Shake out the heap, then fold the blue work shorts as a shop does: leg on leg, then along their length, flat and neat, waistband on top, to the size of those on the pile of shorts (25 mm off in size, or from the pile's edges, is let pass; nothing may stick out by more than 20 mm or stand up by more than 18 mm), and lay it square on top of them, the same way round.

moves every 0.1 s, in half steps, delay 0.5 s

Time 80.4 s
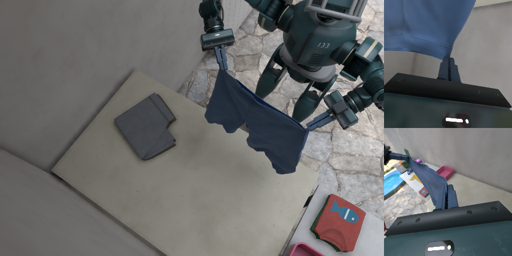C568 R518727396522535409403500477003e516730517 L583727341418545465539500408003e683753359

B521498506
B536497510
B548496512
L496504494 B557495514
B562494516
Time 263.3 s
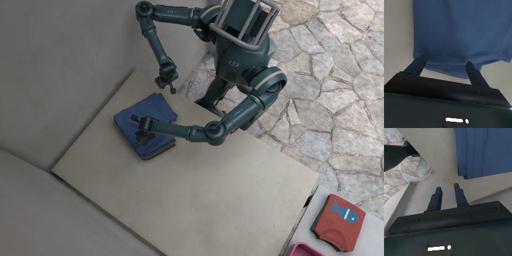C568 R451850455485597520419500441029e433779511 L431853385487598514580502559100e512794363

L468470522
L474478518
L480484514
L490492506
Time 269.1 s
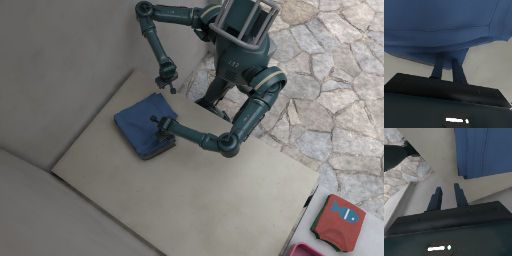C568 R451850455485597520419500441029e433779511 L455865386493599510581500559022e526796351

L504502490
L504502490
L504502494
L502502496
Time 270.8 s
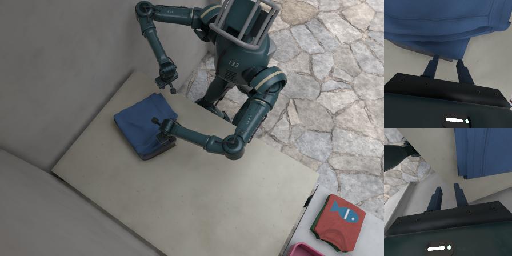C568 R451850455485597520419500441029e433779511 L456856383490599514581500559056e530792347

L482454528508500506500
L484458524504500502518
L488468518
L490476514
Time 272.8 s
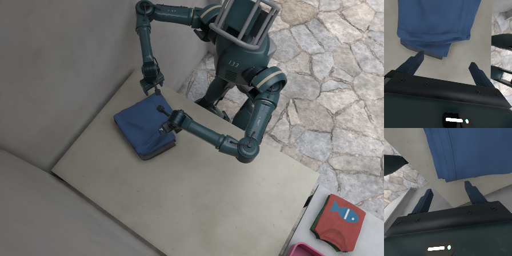C568 R433842441496600507419501441087e433779512 L467829386479594526580501559110e544785341

R451494459482500488505e498510478 L560492481
R458496467484500490500 L550494485
R470498476488500492500 L536496488
R484500488 L518498494
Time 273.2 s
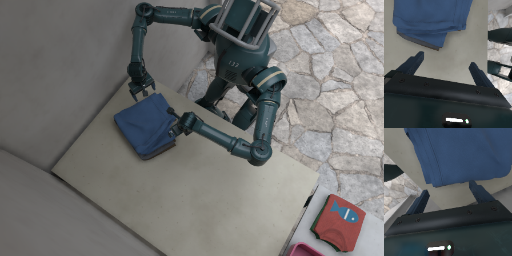C568 R424840434504600496419500441105e432782511 L477827383480594526580501559110e556784338

L506498498
hold
hold
R490500494
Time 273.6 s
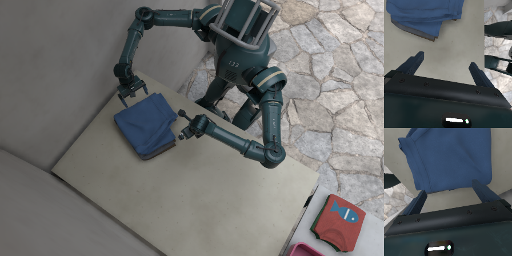C568 R415839427512598485419501441110e432785507 L487826380480594526580501559110e567785336

R480498486
R468500478
R460500471498500500500
R454500467
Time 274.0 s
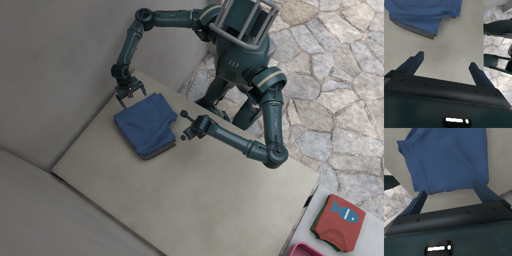C568 R415839427512598484419500441110e432785506 L488826379480594526581501559110e568785336

R456498467
R464498474
R474500482
R486500490
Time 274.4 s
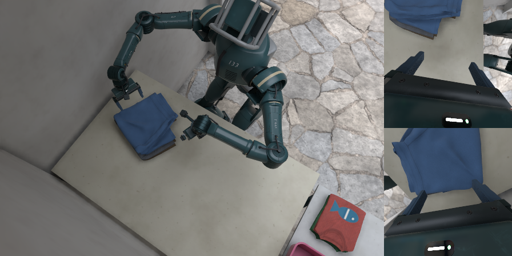C568 R409839422512598484419500441110e433786500 L488826379480594526581501559110e567785336

hold
hold
hold
R508500506500500502488
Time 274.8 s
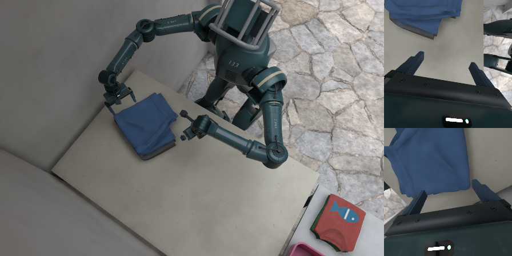C568 R401839417512598483419500441110e435786489 L488826379480594526581501559110e567785336

R518500514500500500465
R530500522500500500500
R538500528500500500460
R542500531502500500462
R540500531502500500460
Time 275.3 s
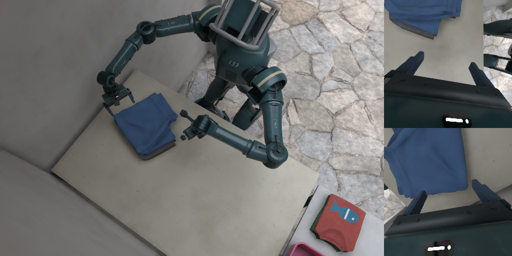C568 R401839417512598483419500441108e434786489 L488826379480594526581501559110e567785336

R534500524
R524500518
R514500508
hold
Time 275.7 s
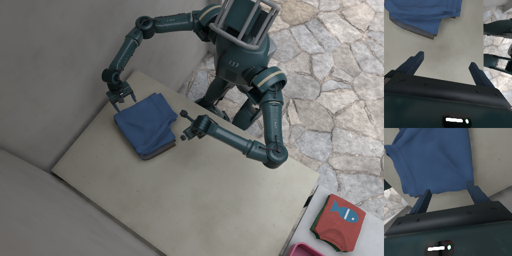C568 R407839421511598484419499441076e433786500 L488826379480594526581501559110e567785336

hold
hold
R488504494500500502495
R476508488500500506486
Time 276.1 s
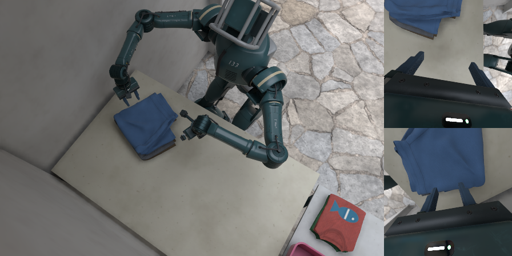C568 R413839426511598484419500441041e432785506 L488826379480594526581501559110e567785336

R462514480502502510500
R456516475502502512492
R452522473502502514500
R452524475502502516491
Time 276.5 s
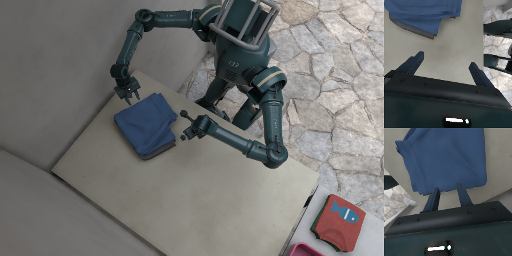C568 R412839425510598484419499441031e432785505 L488826379480594526581501559110e567785336

R456528477502500516500
R458528479502500514497
R460530481502500512500
R462534484500502508495
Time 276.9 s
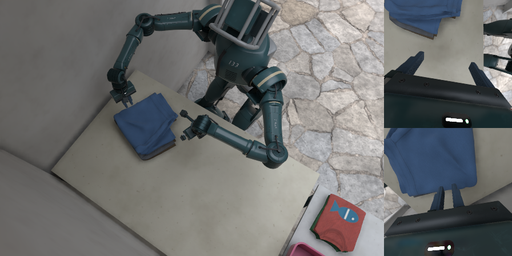C568 R403843420501599486419493442015e433786498 L488826379480594526581501559110e567785336

R466538486
R470540486500500502500
R478536488
R484528494
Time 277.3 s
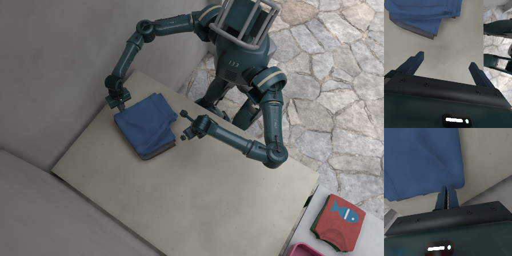C568 R395849416493599487420487442005e434789490 L488826379480594526581501559110e567785336

R492514498
hold
R500500500
hold
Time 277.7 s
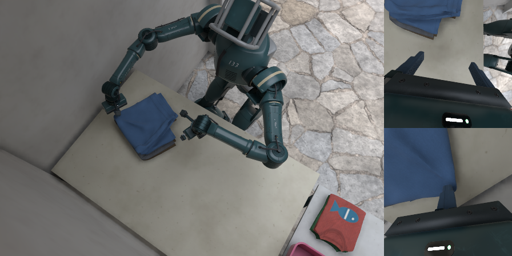C568 R389857414491599487420486442000e437794482 L488826379480594526581501559110e567785336

hold
R500504500
R500506500
R500508500
R500508498
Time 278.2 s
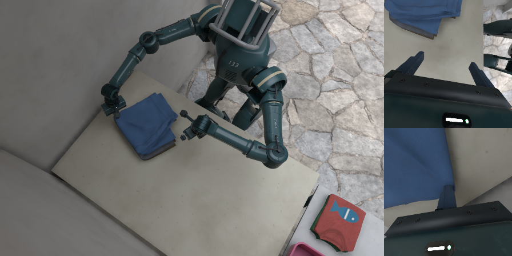C568 R388858413491599487420485442000e437796481 L488826379480594526581501559110e567785336

R500510498
R500510500
R500508500
R500508500
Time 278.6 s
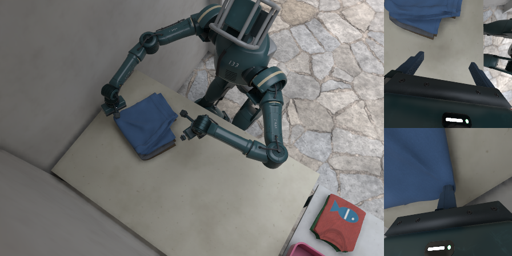C568 R388860413491599487420485442000e437796481 L488826379480594526581501559110e567785336

R500508500
R500508500
R500508500
R500508500
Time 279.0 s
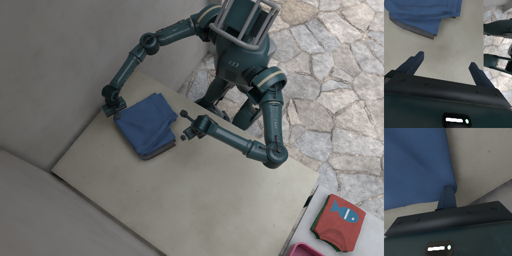C568 R388861413491599487420485442000e437797480 L488826379480594526581501559110e567785336

R500508500
R500508500
R500508500
R500506500
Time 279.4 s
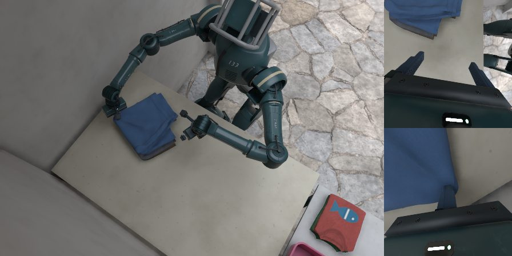C568 R388863413491599487420485442000e438798480 L488826379480594526581501559110e567785336

R500506500
R500506500
R500506502
R500506502
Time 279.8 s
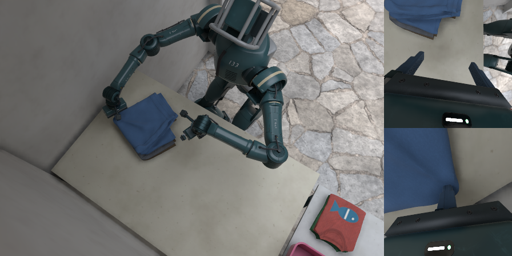C568 R388864413491599487420485442000e438799480 L488826379480594526581501559110e567785336

hold
hold
hold
R500508500
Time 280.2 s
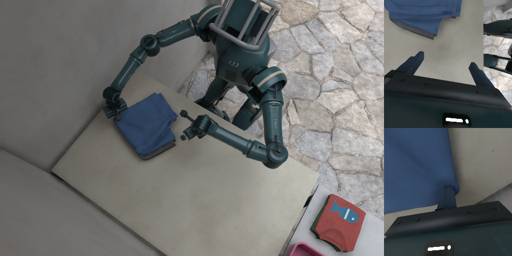C568 R388865413491599487420485442000e438799479 L488826379480594526581501559110e567785336

hold
R500510500
hold
R500512502
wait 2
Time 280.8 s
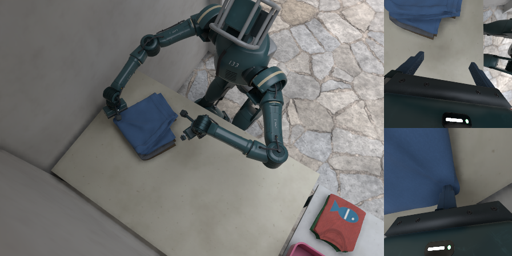C568 R388865413491599487420485442000e438799479 L488826379480594526581501559110e567785336

hold
hold
R500514502
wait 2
R500506502
R500500502502500500510
R500490502502500500507
R500478502502500500509
R500472502
R502470500500500500509
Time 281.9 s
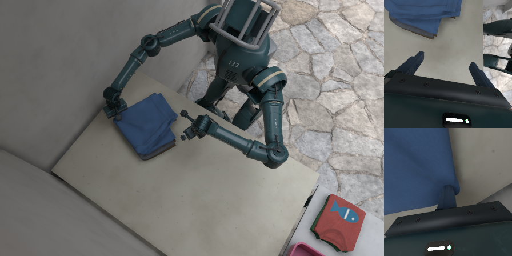C568 R388865413491599487420485442000e438799479 L488826379480594526581501559110e567785336

R502470500500500498500
R502470500498500496521
R504472500498500494500
R508474502498500492533
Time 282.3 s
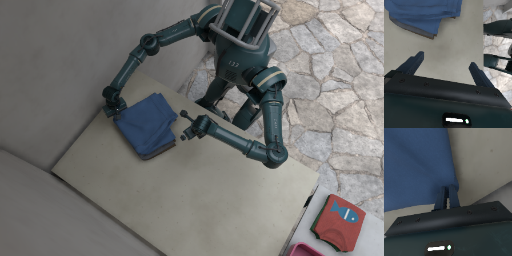C568 R388862413491599488420485442008e438797480 L488826379480594526581501559110e567785336

R512474502496500490500
R514474502496500490535
R516474502496498490500
R518474502496498490538
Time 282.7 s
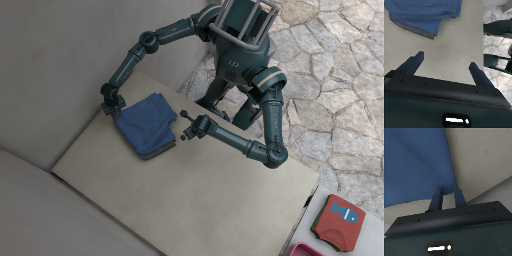C568 R389856414493599487419487442034e437794481 L488826379480594526581501559110e567785336

R520476502496500490500
R520476502496500490531
R518480502498500492500
R514486500498500494500
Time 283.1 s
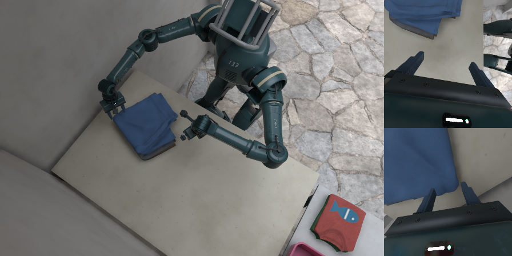C568 R392850414500599484419491442070e436792483 L488826379480594526581501559110e567785336

hold
hold
hold
R508500506500500500491
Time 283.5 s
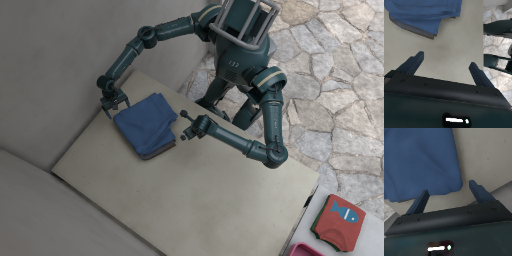C568 R396845414507598482419495442106e435791486 L488826379480594526581501559110e567785336

R518498512500500500474
R526496520
R534496524500500500466
R538498528
R538496528500498500466
